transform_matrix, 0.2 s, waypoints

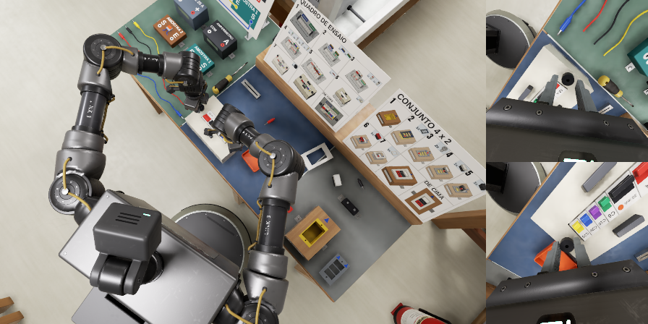R 480 88 955, 0 0 -100, 71 71 0, 26. L 527 279 976, 0 0 -100, 97 26 0, 34. Base. Camera 218 -131 2184, 17 12 -98, 55 -83 0
right matrix: -0.708 0.707 0.002 0.480 0.707 0.708 -0.001 0.088 -0.003 0.000 -1.000 0.955; gripper: 0.026
left matrix: -0.257 0.966 0.000 0.527 0.966 0.257 0.001 0.279 0.001 0.001 -1.000 0.976; gripper: 0.034
base: 0.000 0.000 0.000

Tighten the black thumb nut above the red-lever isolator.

right matrix: -0.708 0.706 0.000 0.480 0.706 0.708 -0.002 0.088 -0.002 -0.001 -1.000 0.953; gripper: 0.013
left matrix: -0.253 0.967 0.004 0.531 0.967 0.253 0.002 0.279 0.001 0.005 -1.000 0.956
